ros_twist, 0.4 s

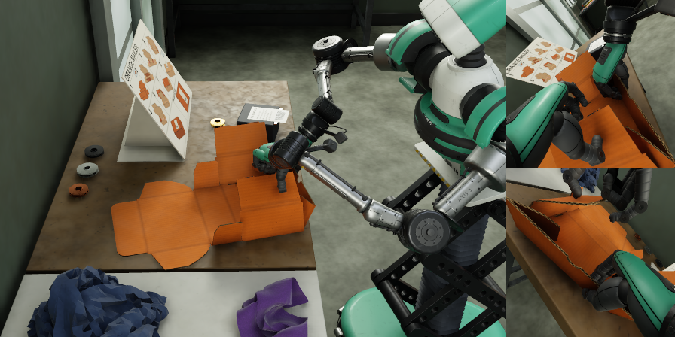R 456 -103 25, 12 3 -99, 97 21 12, 0, tips 16 40 124, 18 53 125, 5 51 124, -12 47 121, -28 50 109. L 513 -15 109, 0 -20 -98, -2 98 -20, 37, tips 16 -11 110, 15 -80 111, 6 -44 74, -10 -41 67, -22 -39 60. Base. Camera 919 1227 1011, -23 -80 -56, -96 27 1

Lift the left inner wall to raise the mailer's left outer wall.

right_twist: {linear: {x: 0.000, y: 0.000, z: 0.000}, angular: {x: 0.00, y: 0.00, z: 0.00}}
right_gripper: {position: 0.000}
right_thumb: {thumb_x: 0.000, thumb_y: 0.000, thumb_z: 0.000}
right_index: {index_x: 0.000, index_y: 0.000, index_z: 0.000}
right_middle: {middle_x: 0.000, middle_y: 0.000, middle_z: 0.000}
right_ring: {ring_x: 0.000, ring_y: 0.000, ring_z: 0.000}
right_little: {little_x: 0.000, little_y: 0.000, little_z: 0.000}
left_twist: {linear: {x: -0.006, y: 0.111, z: 0.030}, angular: {x: -0.02, y: -0.01, z: 0.00}}
left_gripper: {position: 0.031}
left_thumb: {thumb_x: 0.001, thumb_y: -0.006, thumb_z: -0.001}
left_index: {index_x: 0.000, index_y: 0.000, index_z: 0.000}
left_middle: {middle_x: 0.000, middle_y: 0.000, middle_z: 0.000}
left_ring: {ring_x: 0.000, ring_y: 0.000, ring_z: 0.000}
left_little: {little_x: 0.000, little_y: 0.000, little_z: 0.000}
cmd_vel: {linear: {x: 0.000, y: 0.000}, angular: {z: 0.000}}
